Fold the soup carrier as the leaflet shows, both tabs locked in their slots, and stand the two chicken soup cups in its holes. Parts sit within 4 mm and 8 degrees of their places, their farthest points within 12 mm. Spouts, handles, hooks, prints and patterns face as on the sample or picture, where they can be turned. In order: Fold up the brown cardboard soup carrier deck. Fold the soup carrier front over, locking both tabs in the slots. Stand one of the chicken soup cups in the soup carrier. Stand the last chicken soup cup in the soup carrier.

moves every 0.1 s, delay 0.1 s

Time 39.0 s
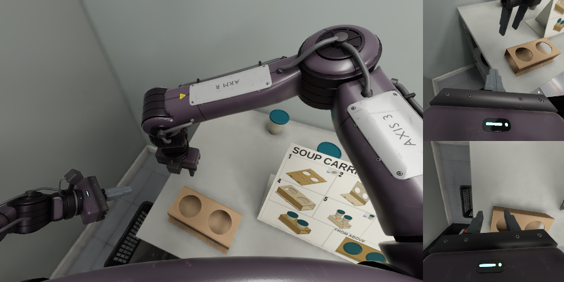C554 R479637324505600509596497473048e542536310 L437635306563562547559500420000e368533232

R538499531506510492500
R543498534508511491500
R544498535508511491500e502490498
R543497536508511492500e497488497 L501499499
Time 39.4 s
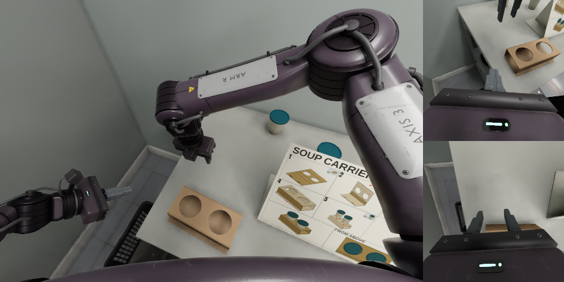C554 R497636339520597517590489457048e544532310 L437635306563562547559500420000e368533232

R542497536509511492500
R543497535510511492500
R544498535510511492500
R543498535510510492500
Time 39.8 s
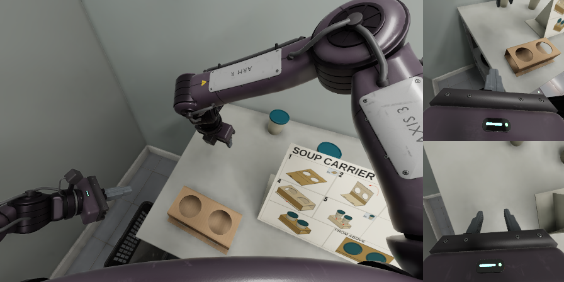C554 R516635355535590525579486441048e546531310 L437635306563562547559500420000e368533232

R543498535511510492500
R544497534511510493500
R545497532511510493540
R548497528512509493540
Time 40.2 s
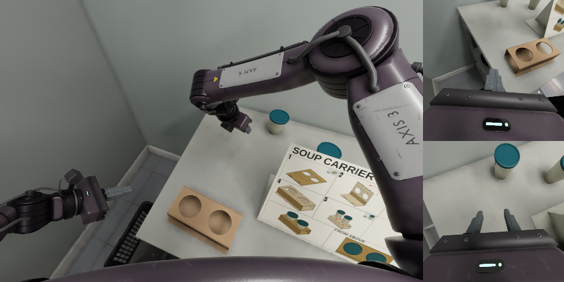C554 R533635369548582531569487428048e547535310 L437635306563562547559500420000e368533232

R549497525513508494540
R550497521513508494540e516515503
R549497518512508494540e517516502
R539498512509506495535
